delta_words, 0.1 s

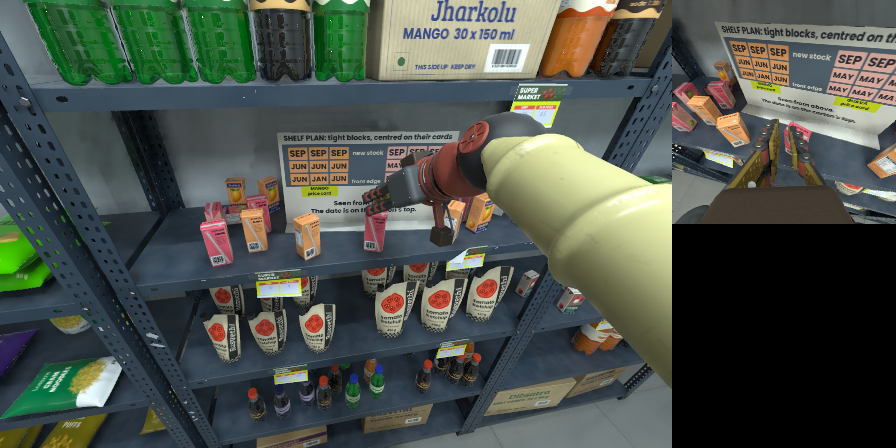R 81 253 484, -33 59 74, 91 1 40, 14. Base. Head -10 32. Camera 396, 0 53 85, 100 0 0

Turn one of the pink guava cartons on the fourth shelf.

R right 39 down 3 away 25 tipnear 2 cw 2 tipright 1 B500500500 E500501
